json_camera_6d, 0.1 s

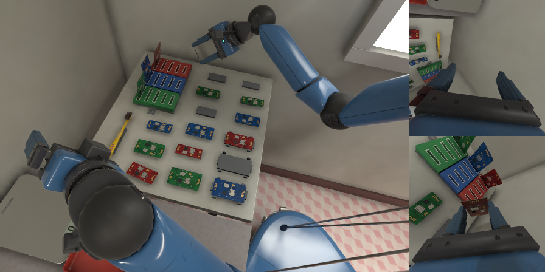R -12 -275 826, -75 18 64, -44 -86 -27, 49. L -233 25 428, -63 -29 72, -63 -34 -69, 94. Base. Camera 653, 6 -54 -84
{"right": {"position": [-0.012, -0.275, 0.826], "rotation": [-0.496, 0.481, -0.723, -0.436, -0.858, -0.272], "gripper": 0.049}, "left": {"position": [-0.233, 0.025, 0.428], "rotation": [-0.449, 0.893, -0.030, -0.634, -0.342, -0.693], "gripper": 0.094}, "base": [0.000, 0.000, 0.000]}

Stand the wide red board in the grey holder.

{"right": {"position": [-0.059, -0.288, 0.824], "rotation": [-0.599, 0.050, -0.799, -0.151, -0.987, 0.051], "gripper": 0.041}, "left": {"position": [-0.233, 0.025, 0.428], "rotation": [-0.450, 0.893, -0.029, -0.634, -0.342, -0.693], "gripper": 0.094}, "base": [0.000, 0.000, 0.000]}
